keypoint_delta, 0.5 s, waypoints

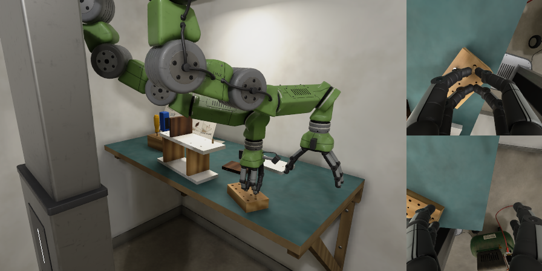R 354 357 769, 0 100 1, 79 1 -61, 126, tips 18 -79 144, 18 79 144, -18 79 143, -18 -79 144. L 170 430 820, 1 100 0, -52 1 -85, 3, tips 18 8 146, 18 -12 147, -18 -7 146, -18 5 146. Base. Camera 503, 0 28 96, 100 0 0

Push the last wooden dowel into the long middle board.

R500515500500500500500500500t500500500i500500500m500500500r500499500 L486458519501500506493500500t500493497i500510496m500509496r500490495 B500500500
